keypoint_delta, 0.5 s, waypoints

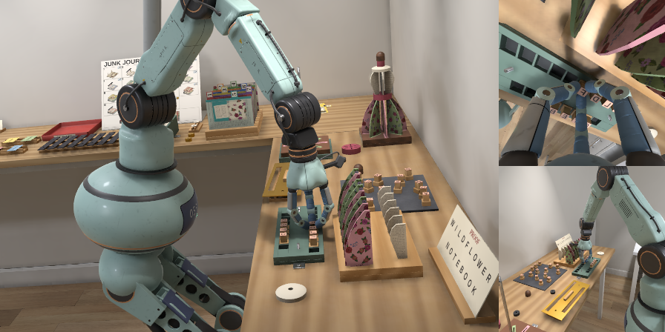R 75 564 1273, 4 100 2, -5 2 -100, 11, tips 0 -12 147, 12 7 146, -13 6 146. Base. Camera 604, -4 31 95, 99 11 0

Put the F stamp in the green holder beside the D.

R500500500501500521499501480t500489497i509505499m491506500 B500500500
